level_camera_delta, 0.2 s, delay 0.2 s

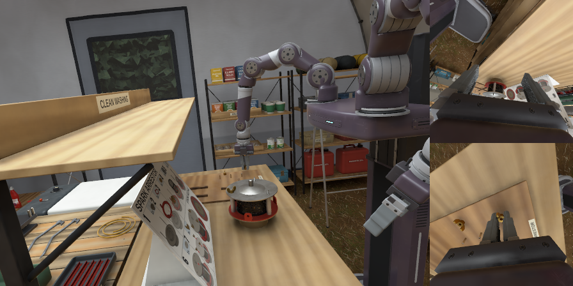R 113 443 1246, -1 100 0, 98 1 -21, 13. L 320 303 466, -26 87 41, -84 1 -54, 94. Base. Camera 1271, -2 23 97, 99 10 0

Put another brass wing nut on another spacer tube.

R502464409500440499487 L500500499500500500500 B500500500
